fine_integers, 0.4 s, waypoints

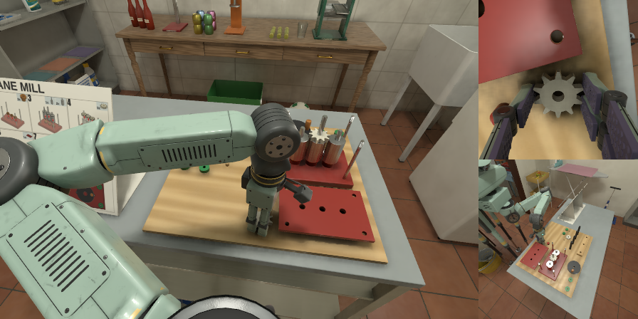R 502 -112 32, 0 0 -100, -83 56 0, 50. Base. Head -10 45. Camera 236 -14 493, 70 -12 -70, -17 -99 0
50183,-11247,3171,-14712,27758,-36,4951,0,0,0,-1683,7809

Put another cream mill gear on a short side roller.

51816,-12583,14793,-14722,27754,-45,4159,-6,16,0,-1683,7809
